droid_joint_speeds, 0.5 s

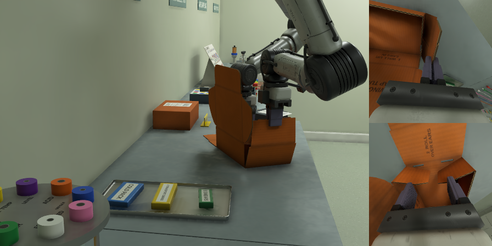R joints -48 30 -24 121 0 -64 -75, 49 -237 84, 4 1 -100, -92 -38 -5, 69. L joints -29 13 -75 114 -24 -94 95, -45 -26 145, -1 1 -100, -38 92 2, 2. Torso joints 600. Base. Camera 98 1233 432, 9 -97 -23, -100 -9 0

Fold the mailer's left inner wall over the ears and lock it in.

[0.00, 0.00, 0.00, 0.00, 0.00, 0.00, 0.00, 0.26, 0.02, -0.06, 0.00, -0.02, 0.01, -0.04, -0.02, 0.85, 0.000, 0.000, 0.000, 0.000]
